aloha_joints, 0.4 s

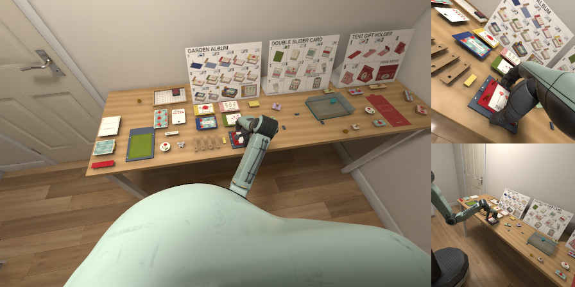R joints 46 14 113 22 -95 -29, 509 -312 33, 2 -1 -100, 99 -15 2, 88, tips 19 3 149, 31 110 150, 8 110 150, -13 49 76. Torso joints 553. Base. Head -19 58. Camera 96 -23 720, 51 -18 -84, -33 -94 0
[0.803, 0.249, 1.973, 0.381, -1.656, -0.504, 0.76, 0.019, 0.003, 0.149, 0.031, 0.110, 0.150, 0.008, 0.110, 0.150, -0.013, 0.049, 0.076, 0.553, 0.000, 0.000, 0.000, -0.335, 1.005]

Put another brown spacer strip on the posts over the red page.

[0.793, 0.282, 2.025, 0.380, -1.731, -0.466, 0.77, 0.020, 0.002, 0.149, 0.031, 0.110, 0.150, 0.008, 0.110, 0.150, -0.013, 0.049, 0.080, 0.553, 0.000, 0.000, 0.000, -0.335, 1.005]
